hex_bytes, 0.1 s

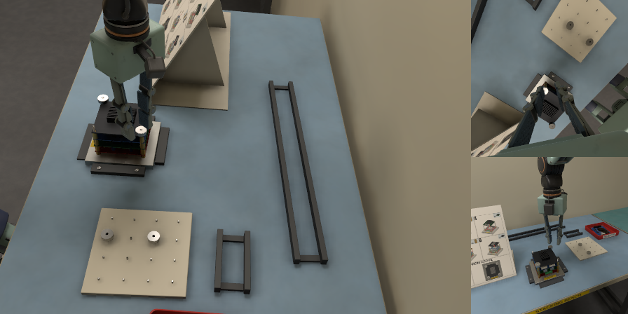R -123 554 584, 0 100 -1, -63 0 -78, 28. Base. Camera 675, 7 73 68, 100 -9 0

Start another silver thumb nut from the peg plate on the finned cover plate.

83C8C97FF80D7F65A1CB6800800800
